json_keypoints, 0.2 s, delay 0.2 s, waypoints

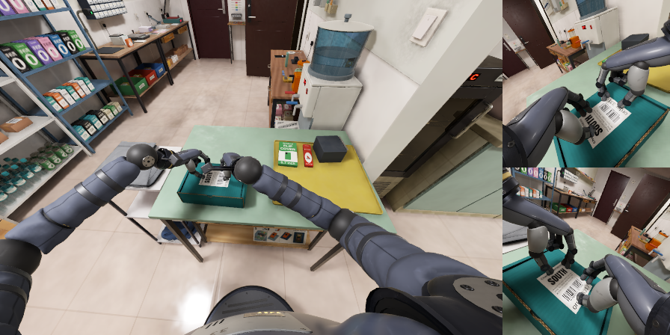R 547 36 910, 17 30 -94, 98 3 19, 24, tips 15 27 124, 23 66 125, 6 66 125, -10 40 66, -21 39 59. L 564 110 911, -7 -36 -93, -86 50 -13, 24, tips 14 -27 125, 24 -66 126, 6 -66 125, -10 -40 66, -21 -39 60. Base. Head -8 48. Camera 128 -10 1398, 66 -9 -74, -13 -99 0
{"right": {"points": [527.0, -0.2, 1022.2, 525.7, 35.1, 905.5, 568.6, 36.4, 913.6], "thumb": [14.7, 27.4, 124.3], "index": [23.4, 66.0, 125.3], "middle": [6.1, 66.0, 125.0], "ring": [-9.8, 39.9, 65.8], "little": [-21.1, 38.9, 59.5]}, "left": {"points": [572.1, 152.4, 1023.2, 545.3, 120.3, 908.6, 582.7, 98.7, 914.2], "thumb": [14.4, -27.4, 124.7], "index": [23.8, -65.8, 125.5], "middle": [5.9, -66.1, 124.9], "ring": [-10.1, -40.0, 66.3], "little": [-21.3, -39.2, 59.6]}, "base": [0.0, 0.0, 0.000], "head": [-0.132, 0.838]}

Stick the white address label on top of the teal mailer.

{"right": {"points": [537.9, -6.8, 998.5, 527.6, 36.4, 884.9, 571.1, 38.6, 890.3], "thumb": [14.9, 27.6, 124.3], "index": [24.3, 66.2, 125.3], "middle": [6.0, 66.0, 125.0], "ring": [-9.9, 40.6, 64.8], "little": [-20.8, 38.8, 59.5]}, "left": {"points": [572.7, 156.8, 1003.0, 545.9, 124.3, 888.6, 583.3, 102.7, 894.2], "thumb": [14.1, -27.1, 124.7], "index": [23.8, -66.0, 125.6], "middle": [5.9, -66.2, 125.0], "ring": [-10.2, -40.0, 66.4], "little": [-21.4, -39.5, 59.3]}, "base": [0.0, 0.0, 0.001], "head": [-0.131, 0.838]}
